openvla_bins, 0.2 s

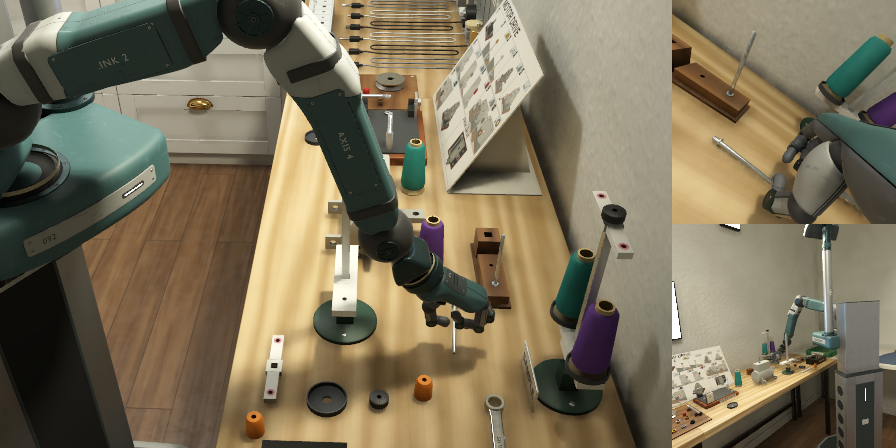R 186 163 1142, 2 72 69, 99 8 -11, 9, tips 18 29 106, 18 63 107, 6 43 74. Base. Camera 848, 0 -80 -60

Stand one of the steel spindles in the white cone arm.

128 131 130 128 128 128 22 128 128 128 128 128 129 128 128 127 128 128 128
